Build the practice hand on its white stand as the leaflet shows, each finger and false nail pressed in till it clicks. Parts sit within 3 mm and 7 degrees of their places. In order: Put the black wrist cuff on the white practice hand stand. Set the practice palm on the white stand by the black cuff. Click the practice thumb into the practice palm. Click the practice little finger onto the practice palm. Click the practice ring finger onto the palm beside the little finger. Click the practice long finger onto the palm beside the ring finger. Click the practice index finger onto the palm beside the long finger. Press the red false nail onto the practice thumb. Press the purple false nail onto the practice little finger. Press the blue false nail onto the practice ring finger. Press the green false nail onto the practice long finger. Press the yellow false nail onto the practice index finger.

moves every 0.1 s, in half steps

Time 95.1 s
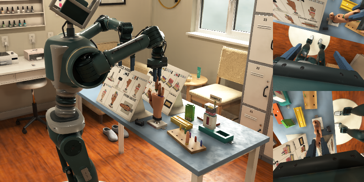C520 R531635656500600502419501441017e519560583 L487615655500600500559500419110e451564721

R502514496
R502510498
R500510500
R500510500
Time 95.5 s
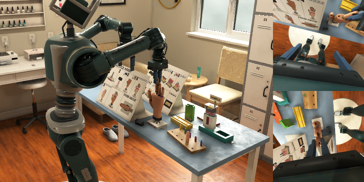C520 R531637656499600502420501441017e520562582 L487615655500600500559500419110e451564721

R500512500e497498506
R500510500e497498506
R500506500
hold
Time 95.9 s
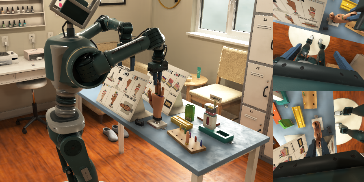C520 R531639656499600502420501441017e520562583 L487616655500600500559500419110e451564721

hold
hold
R500508500
R500516500
R500518500
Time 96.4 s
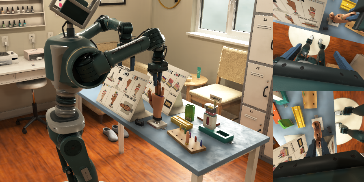C520 R531640656499600503420501441017e520563583 L487615655500600500559500419110e451564721

R500522500
R500524498
hold
R500524498
R500522498
R500514498
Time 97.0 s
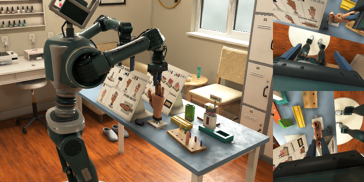C520 R531641656500600503420502441017e520563583 L487615654500600500559500419110e451564721

R500506498
R500500498
R498494498
R498492498
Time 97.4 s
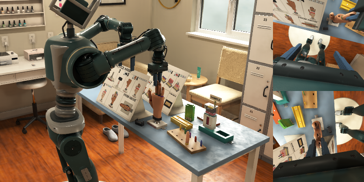C520 R531640656499600503420501440017e520563583 L488616655500600500559500419110e451564721

R500490498
hold
hold
hold
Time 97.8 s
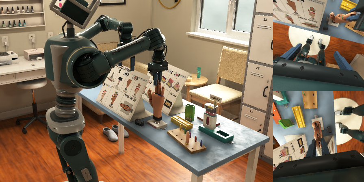C520 R531640656499600503420501440017e520563583 L488615655500600500559500419110e451564721

R500502500
R500508500498500500515
hold
hold
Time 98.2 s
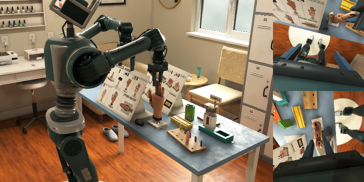C520 R531640656499600502420501441032e520563583 L487615655500600500559500419110e451564721

R498502500
R498498500
R500480500
R502458498500498500500
R507438487500486500500e494470479
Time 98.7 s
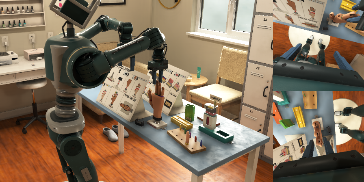C520 R531636655499600502420500440032e520561582 L487616655500600500559500419110e451564721

R515432473500470500500e497470468
R522456460500454502500e507488456
R527488451500442502500e513504453
R532502445500438502500
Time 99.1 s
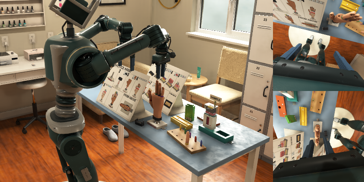C520 R536627648499600502443501418032e521558574 L487616655500600500559500419110e451564721

R532502445500438500500
R530500445500438500500
R530502445498436500500
R532512445498436500500e509516457
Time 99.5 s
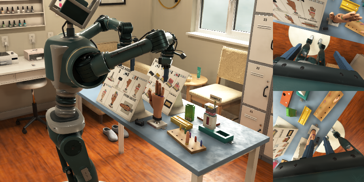C520 R543627635498600501486500401032e523562563 L487615655500600500559500419110e451564721

R530522445500438502500e506514458
R530536445500438502500
R532546445500438500504
R532550447500436500500
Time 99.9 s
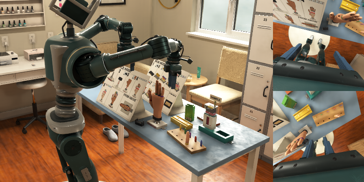C520 R549634623498600500532500405036e525567553 L487615655500600500559500419110e451564721

R532548447500436500500
R532548445500438500500
R532550445500438500500e501526468
R532550445500438500500e499522470
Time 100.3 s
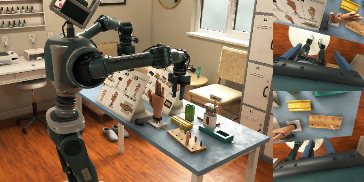C520 R557645612499600499572500430036e526574545 L487615655500600500559500419110e451564721

R532550447500438500500
R532548447500436500500
R530550445500436500500
R530550447500438498500
